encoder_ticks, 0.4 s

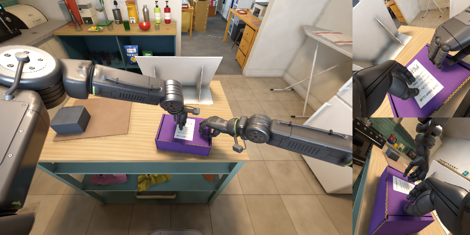R joints 70 64 -91 120 70 -20 9, 473 -115 951, 16 34 -93, 59 73 36, 12, tips 13 28 104, 18 52 105, 4 52 105, -11 52 102, -24 54 92. L joints 105 17 -115 100 78 -54 74, 500 -25 970, -24 0 -97, -93 28 23, 16, tips 12 -25 105, 17 -54 105, 4 -54 105, -10 -54 102, -23 -56 92. Torso joints 743. Base. Head 0 47. Camera 133 -1 1413, 68 0 -73, 0 -100 0
2841,2780,1018,3410,2839,1823,2153,12,13,28,104,18,52,105,4,52,105,-11,52,102,-24,54,92,3243,2240,735,3182,2936,1428,2888,16,12,-25,105,17,-54,105,4,-54,105,-10,-54,102,-23,-56,92,743,0,0,2048,2049,2582

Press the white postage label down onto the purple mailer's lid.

2841,2774,1015,3402,2845,1822,2147,12,13,27,105,18,52,105,4,51,105,-11,52,102,-24,54,92,3248,2264,711,3310,2857,1419,3014,17,12,-25,105,17,-54,105,4,-54,105,-10,-54,103,-23,-57,92,743,0,0,2048,2048,2582
